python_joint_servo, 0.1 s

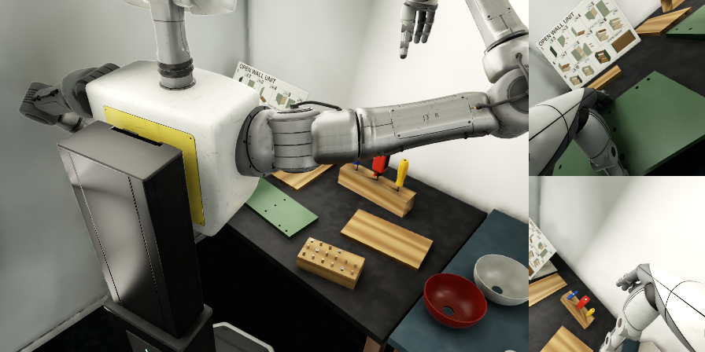R joints 73 79 -25 105 -97 101 -140, 541 -310 1376, 0 0 -100, 100 0 0, 104, tips 9 -10 133, 25 112 135, 7 113 135, -11 113 131. L joints 7 71 -58 97 5 -14 64, 480 451 758, 2 -1 -100, -96 29 -3, 104, tips 7 27 126, 25 -129 125, 7 -129 126, -11 -129 121. Torso joints 822. Base. Camera -492 -500 1736, 69 39 -61, 50 -87 0
right.servo_j([1.279, 1.383, -0.443, 1.828, -1.692, 1.762, -2.448])
right.gripper.move(0.104)
right.move_thumb(0.009, -0.010, 0.133)
right.move_index(0.025, 0.112, 0.135)
right.move_middle(0.007, 0.113, 0.135)
right.move_ring(-0.011, 0.113, 0.131)
left.servo_j([0.126, 1.242, -1.016, 1.692, 0.090, -0.243, 1.112])
left.gripper.move(0.104)
left.move_thumb(0.007, 0.027, 0.126)
left.move_index(0.025, -0.129, 0.125)
left.move_middle(0.007, -0.129, 0.126)
left.move_ring(-0.011, -0.129, 0.121)
torso.move(0.822)
base.move(0.000, 0.000, 0.000)

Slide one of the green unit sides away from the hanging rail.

right.servo_j([1.280, 1.382, -0.444, 1.828, -1.693, 1.763, -2.449])
left.servo_j([0.040, 1.257, -0.948, 1.689, 0.061, -0.210, 1.120])
left.move_thumb(0.006, 0.022, 0.128)
left.move_index(0.024, -0.122, 0.128)
left.move_middle(0.007, -0.125, 0.127)
left.move_ring(-0.011, -0.130, 0.121)
base.move(0.000, 0.000, 0.001)
